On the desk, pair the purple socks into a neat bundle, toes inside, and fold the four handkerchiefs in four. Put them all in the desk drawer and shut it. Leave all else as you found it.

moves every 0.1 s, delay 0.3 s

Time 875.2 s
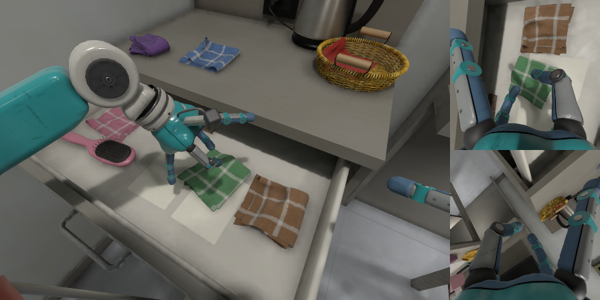C549 R561544269524562575519421559017t500485623i596500609m500515623r404500608e615513200 L495577314554583511533491406030t500522623i596500609m500478623r404500608e410543263 E531549

L506505497493488511500
L505505497494489512500
L505505497495489512500
L505505498495489513500
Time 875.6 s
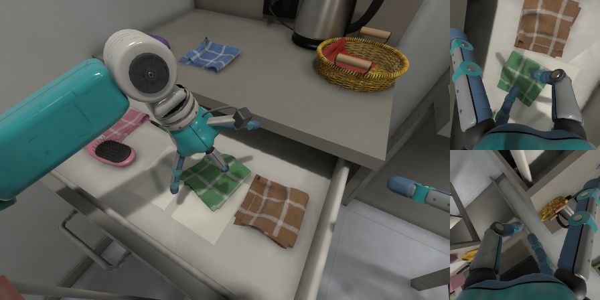C549 R561544269524562575519421559017t500485623i596500609m500515623r404500608e615513200 L497579312537592508551487415030t500522623i596500609m500478623r404500608e421545265 E531549

L505505498496489513500
L505504498497489512500
L504503498497490510500
L503502499497493508500
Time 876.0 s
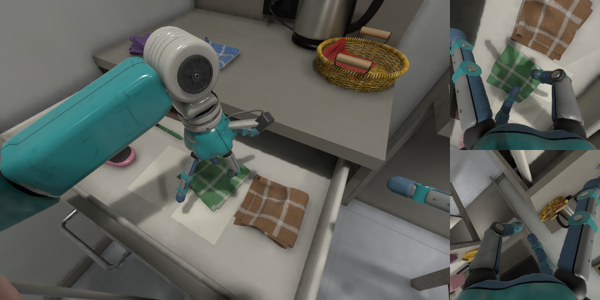C549 R561544269524561575519421559017t500485623i596500609m500515623r404500608e615513200 L499582311518598504567491426030t500522623i596500609m500478623r404500608e432546267 E531549

L502501499498495505500
L500500499
L500499499500500501500
hold
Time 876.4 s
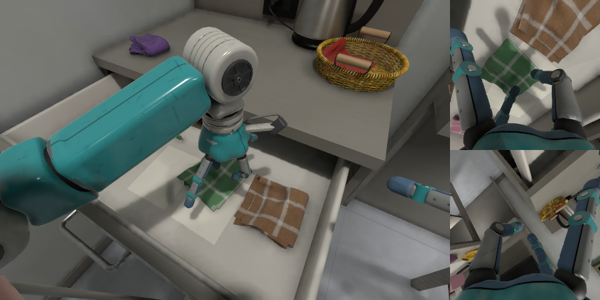C549 R561544269524562575519421559017t500485623i596500609m500515623r404500608e615513200 L501584310502600501577499437030t500522623i596500609m500478623r404500608e441545269 E531549

L500499500500500500500
hold
hold
L499499500500503500500t500503500m500497500
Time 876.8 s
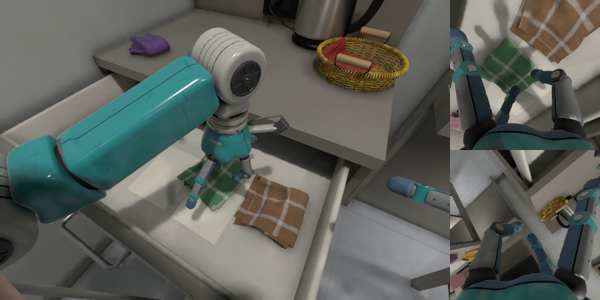C549 R561544269524562575519421559017t500485623i596500609m500515623r404500608e615513200 L501585310499600500579501438030t500522623i596500609m500478623r404500608e442545269 E531549

L499499500500507500500e494499507
L498499500500511500500
L497500501500514500500
L497500500500516499500
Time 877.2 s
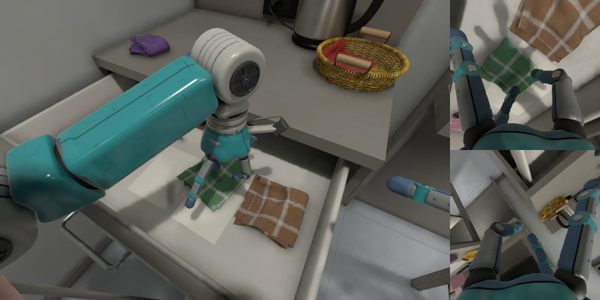C549 R561544269524562575519421559017t500485623i596500609m500515623r404500608e615513200 L500585310499600500577501436032t500523623i596500609m500477623r404500608e442545269 E531549

L497500500500517499500
L496501500500518500500
L496501501500518500500
L497501500500518500500
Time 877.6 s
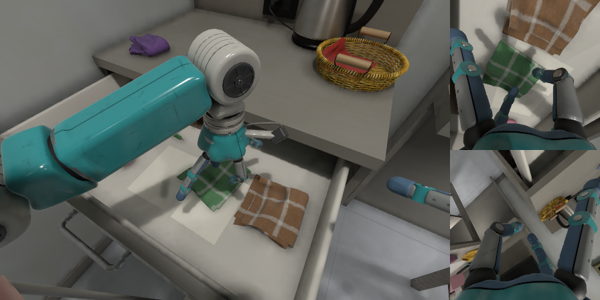C549 R561544269524562575519421559017t500485623i596500609m500515623r404500608e615513200 L500585310500600500563500423036t500525623i596500609m500475623r404500608e438544273 E531549

L497501500500518500500
L496502500500518500500
L496502501500517500500
L496502501500517500500
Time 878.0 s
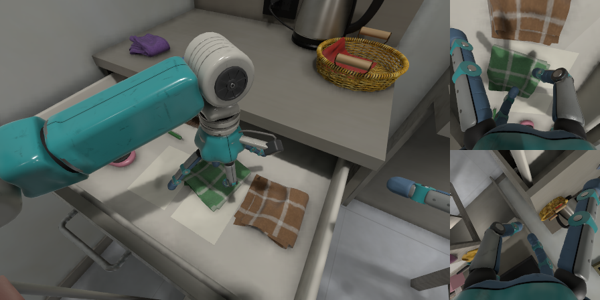C549 R561544269524562575519421559017t500485623i596500609m500515623r404500608e615513200 L498586310500600500537500407036t500525623i596500609m500475623r404500608e434544277 E531549

L497503500500518500500
L496504500500518500500
L496504500499518500500
L496503501500517500500
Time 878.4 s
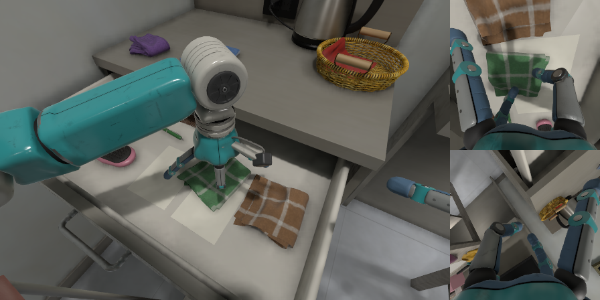C549 R561544269524562575519421559017t500485623i596500609m500515623r404500608e615513200 L497588311500600501514501401036t500525623i596500609m500475623r404500608e431542281 E531549

L496503501500517500500
L496504500500518499500
L496505500500518500500
L496507501500518500500
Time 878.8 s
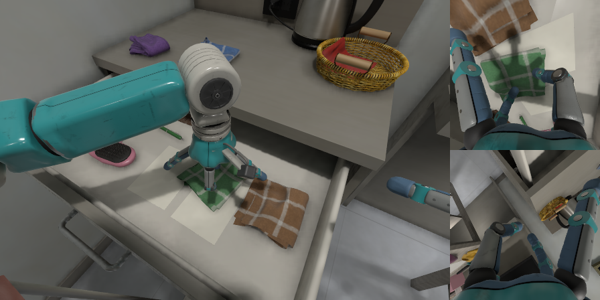C549 R561544269524562575519421559017t500485623i596500609m500515623r404500608e615513200 L495590311500600500483500401036t500525623i596500609m500475623r404500608e427541285 E531549

L496509501500517500500
L496510501500516500500
L496509500500515500500
L497507500500512500500
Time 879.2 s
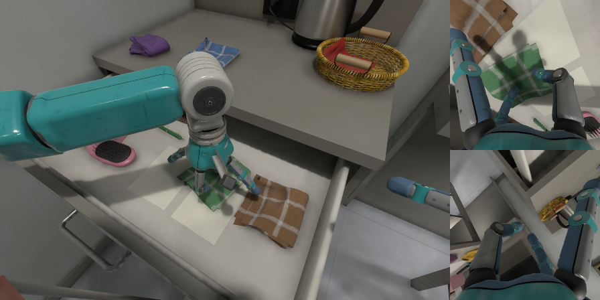C549 R561544269524562575519421559017t500485623i596500609m500515623r404500608e615513200 L493593312500600500456500410036t500525623i596500609m500475623r404500608e424539288 E531549

L498505500500508500500
L499503500500504500500
hold
hold
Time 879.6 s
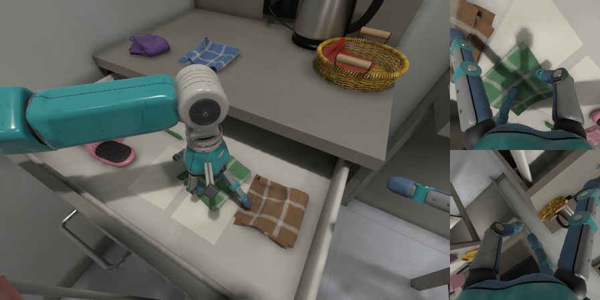C549 R561544269524562575519421559017t500485623i596500609m500515623r404500608e615513200 L492597312500600500439500421036t500525623i596500609m500475623r404500608e422537291 E531549

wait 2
L499499501500500499500
L498499503499500499500
L498500504
L498500504499500499500
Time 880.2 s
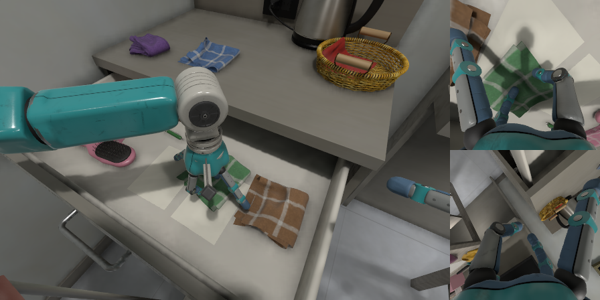C549 R561544269524562575519421559017t500485623i596500609m500515623r404500608e615513200 L492598312500600500437500422036t500525623i596500609m500475623r404500608e422537291 E531549

L498499503
L498499503
hold
hold
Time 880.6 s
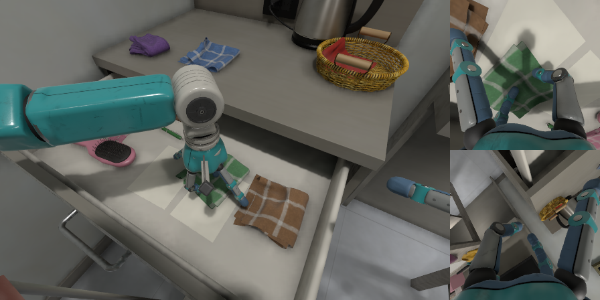C549 R561544269524562575519421559017t500485623i596500609m500515623r404500608e615513200 L491598314502600498437500422036t500525623i596500609m500475623r404500608e422537292 E531549

hold
L500500500
L500502500
L500503499
L499502499
L499503499
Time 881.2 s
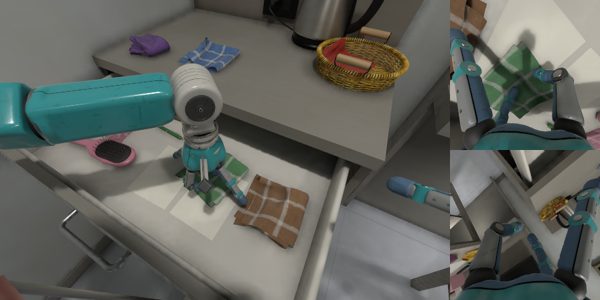C549 R561544269524562575519421559017t500485623i596500609m500515623r404500608e615513200 L491598315502600498437500422036t500525623i596500609m500476623r404500608e421537292 E531549

Lm500499501
Lt500501501m500498501
hold
hold
hold
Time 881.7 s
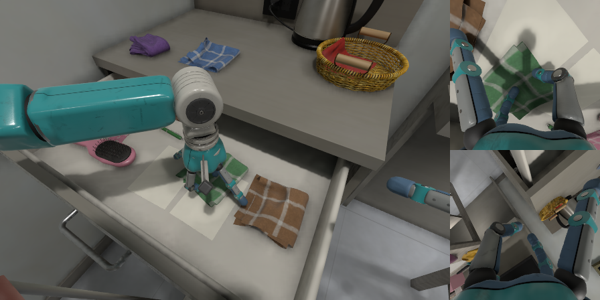C549 R561544269524561575519421559017t500485623i596500609m500515623r404500608e615513200 L491599315502600499437500422035t500524623i596500609m500476623r404500608e422537292 E531549

Lt500500501m500499501
Lt500496501m500503501
Lt500496500
L499502499500500499500t500495500m500504500
Lt500501500m500506500
Lt500501500
Lt500502500m500505500
Lm500506500
L499503499
